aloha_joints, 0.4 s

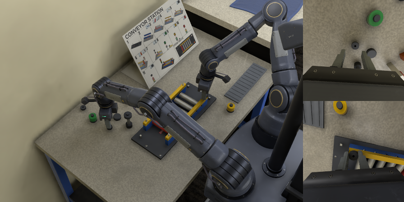R joints 29 44 49 116 -65 60 -138, 403 -155 89, 0 0 -100, -32 95 0, 25. L joints -4 66 -13 48 -9 66 38, 654 218 64, -1 1 -100, 58 -82 -1, 44. Torso joints 529. Base. Camera -188 850 1447, 43 -47 -77, -76 -65 -3
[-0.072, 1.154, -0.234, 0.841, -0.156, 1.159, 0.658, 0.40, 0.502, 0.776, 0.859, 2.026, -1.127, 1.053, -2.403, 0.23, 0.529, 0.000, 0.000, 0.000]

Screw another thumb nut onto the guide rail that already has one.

[-0.061, 1.196, -0.239, 0.782, -0.140, 1.170, 0.704, 0.40, 0.503, 0.778, 0.856, 2.026, -1.129, 1.051, -2.402, 0.00, 0.529, 0.000, 0.000, 0.000]
